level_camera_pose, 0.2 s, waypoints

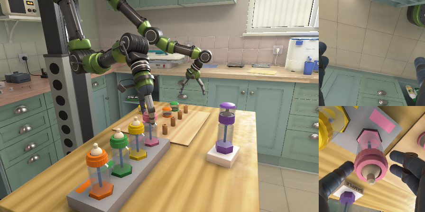R -39 265 657, 12 99 7, -25 -4 97, 53, tips 0 -35 145, 12 34 146, -12 35 146. L 203 366 1300, 0 100 0, -96 0 26, 126, tips 0 75 145, 12 -74 147, -12 -74 147. Base. Camera 1262, -1 33 94, 100 2 0
R490566414512599507475496597053t500500500i500500500m500500500 L551592575500600500404500526126t500500500i500500500m500500500 B500500500

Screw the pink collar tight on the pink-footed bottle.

R490566414510599509444498583044t500504500i500496500m500496500
